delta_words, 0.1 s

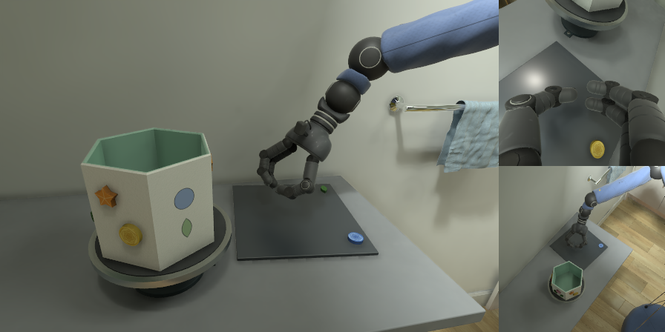R 64 329 594, -58 77 -28, -63 -21 75, 13, tips 0 -19 159, 15 17 161, -15 17 160. Camera 408, 1 42 91, 100 -2 0

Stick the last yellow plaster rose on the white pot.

R right 8 down 3 away 21 tipaway 2 cw 2 tipright 8 open 17t500491500i500509500m500509500
